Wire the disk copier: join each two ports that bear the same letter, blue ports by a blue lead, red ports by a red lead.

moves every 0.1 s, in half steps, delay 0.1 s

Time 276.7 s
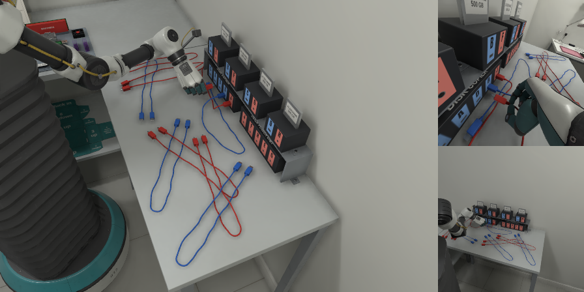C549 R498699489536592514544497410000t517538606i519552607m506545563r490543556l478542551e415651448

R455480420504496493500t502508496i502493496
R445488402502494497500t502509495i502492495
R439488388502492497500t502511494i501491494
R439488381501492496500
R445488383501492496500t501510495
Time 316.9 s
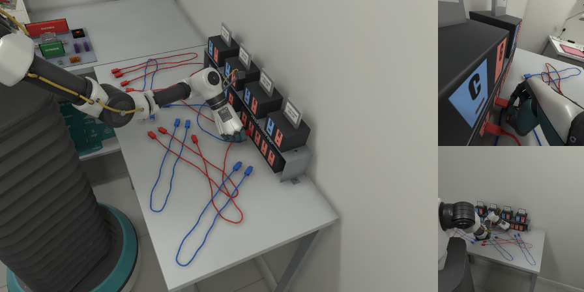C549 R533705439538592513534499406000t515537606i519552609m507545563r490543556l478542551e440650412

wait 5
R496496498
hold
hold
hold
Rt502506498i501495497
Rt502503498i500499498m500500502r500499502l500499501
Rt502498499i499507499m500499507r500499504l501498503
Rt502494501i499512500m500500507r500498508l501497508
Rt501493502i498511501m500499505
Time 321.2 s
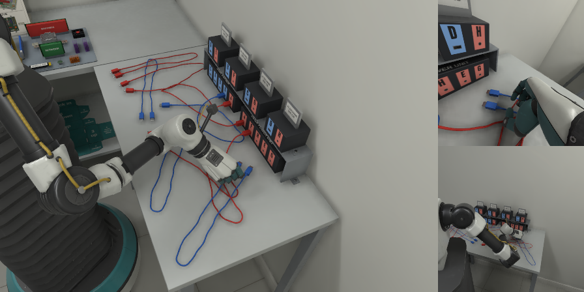C549 R523701399529591529576497435008t518530606i518564608m506543574r490540566l478539560e433649345

hold
hold
hold
R505508509
R509520518500502500500
R511528523
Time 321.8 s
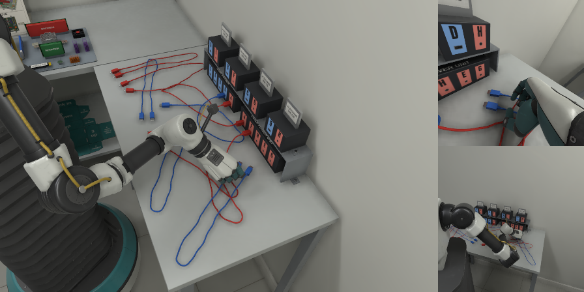C549 R524702400529591529576497435008t518530606i518564608m506543574r490540566l478539560e433650346

R509530522
R506528516
R502524510t500505500i500495500
R501514507
R503504508i500495500
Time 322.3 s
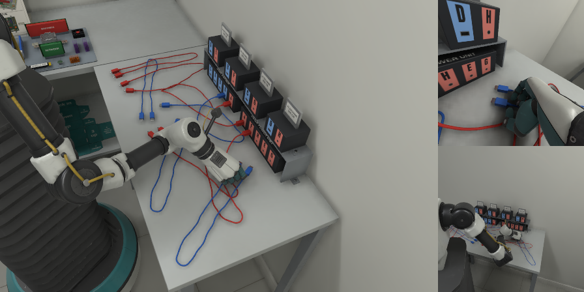C549 R526709405529591529575497434007t518531606i518563608m506543574r490540566l478539560e431656356

R504502506i501495500
Ri501495500
Rt501502501i501494500
Rt501501500i501496498m500500499r500500499
Rt501506498i501493496m500500497r500500497l501501498
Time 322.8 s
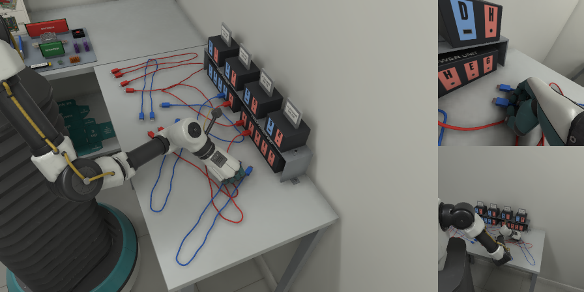C549 R526710406529591529575497434000t517535606i519555609m506543574r490540566l478539560e431656358

Rt502510495i502490493
Ri501491495m500500497r500500497l501501497
R500498500t501509496m500500497r500500497
R498480499m500500497l501500498
R496456498498502499500t501509496m500500497r500500497l500500498
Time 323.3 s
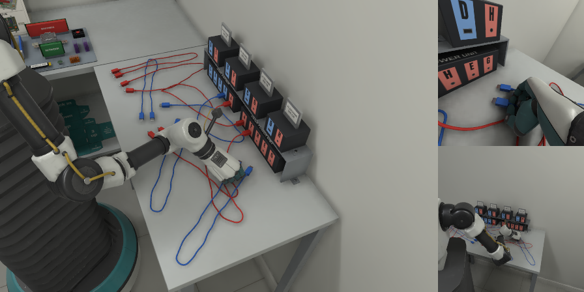C549 R526710406529591529575497434000t518537605i519552607m506543570r490541562l479540556e431656358

R487430505500510500500t501506498i501494497m500500497l500500498
R472418513500522500500t501504499i501496498m500500497r500501497l500500498
R457432534503540499500m500500497r500501497l500501498
R446456556503556499500t501506498i501494497m500500497l500501498
R442474570504564500500t501507497i501493496m500501498r500501498l500501498
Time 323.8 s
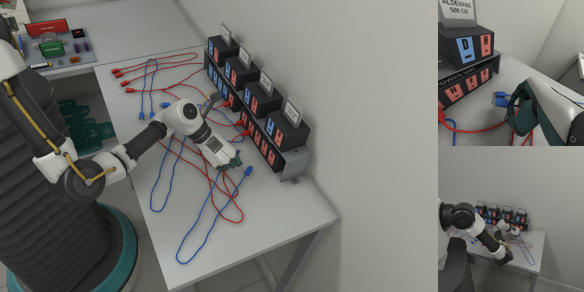C549 R522696407533591525565497424000t517537606i519553608m506543566r490541558l479540553e432656358

R447478568504560497500t501508496i501492495m500501498
R458484555503548499500t501509495i502491494m500501499r500501499l500501499
R471488537501534498500t501510495i502490494r500501499
R484492519500518500500t501509496i502491495
Rt501505498i501494497
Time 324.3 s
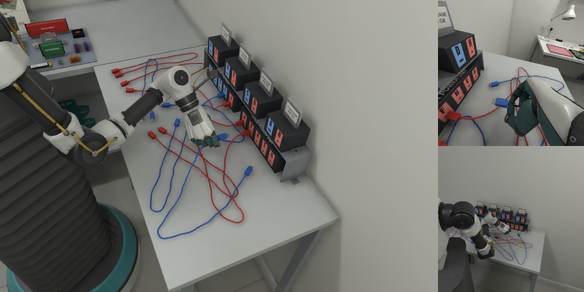C549 R511691421543590510526499403000t517537605i519553608m507545563r490542556l478542551e426663388

Rt501504499i501495498
Ri501495497
R497496501t501505498
hold
hold
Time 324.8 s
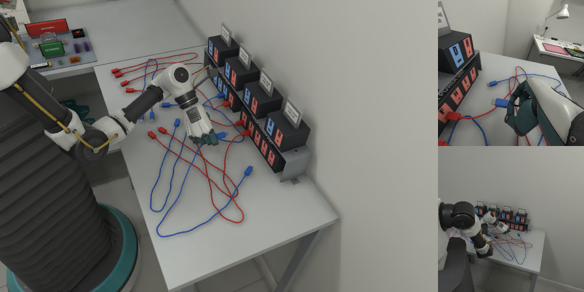C549 R511691421543590509523499403000t517537606i519553609m507545563r490543556l478542551e426663390

B501500503
B505501513
B511502529
B518503546
B523504560
